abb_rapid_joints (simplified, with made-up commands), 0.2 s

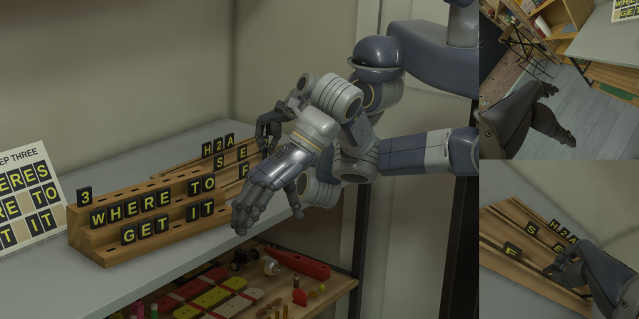R joints 66 28 38 103 9 -93 -38, 119 -650 76, 3 -7 -100, 44 -90 8, 3, tips 15 38 124, 23 57 125, 6 56 125, -9 40 61, -21 39 56. L joints -56 76 53 104 -60 -98 -32, 505 114 261, 0 0 -100, -100 0 0, 96, tips 15 12 123, 21 -106 124, 4 -106 125, -13 -107 122, -28 -104 102. Torso joints 562. Base. Camera 1078 1220 843, -40 -85 -36, -91 42 2
T_ROB_R: MoveAbsJ [65.9,28.2,37.8,103.1,9.1,-93.2,-38.0], v10, fine, tool0;
T_ROB_R: g_MoveTo 3.0;
T_ROB_R: Set_thumb [14.9,38.4,124.0];
T_ROB_R: Set_index [23.5,56.7,125.1];
T_ROB_R: Set_middle [5.9,56.1,125.2];
T_ROB_R: Set_ring [-9.5,40.1,61.3];
T_ROB_R: Set_little [-20.6,39.2,55.6];
T_ROB_L: MoveAbsJ [-56.1,76.4,53.2,104.2,-60.1,-98.3,-31.6], v10, fine, tool0;
T_ROB_L: g_MoveTo 96.0;
T_ROB_L: Set_thumb [15.1,12.0,123.1];
T_ROB_L: Set_index [21.1,-105.7,124.2];
T_ROB_L: Set_middle [4.0,-106.2,125.3];
T_ROB_L: Set_ring [-12.5,-106.9,121.5];
T_ROB_L: Set_little [-28.1,-104.4,102.2];
Set_torso [561.9];
Set_base [0.0,0.0,0.0];

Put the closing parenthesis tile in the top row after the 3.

T_ROB_R: MoveAbsJ [66.3,32.7,36.1,105.4,6.5,-99.1,-36.4], v200, fine, tool0;
T_ROB_R: g_MoveTo 0.0;
T_ROB_R: Set_thumb [16.8,54.8,117.9];
T_ROB_R: Set_index [22.4,49.0,122.2];
T_ROB_R: Set_middle [5.4,48.3,121.4];
T_ROB_R: Set_ring [-9.5,40.2,59.6];
T_ROB_R: Set_little [-20.7,39.2,54.2];
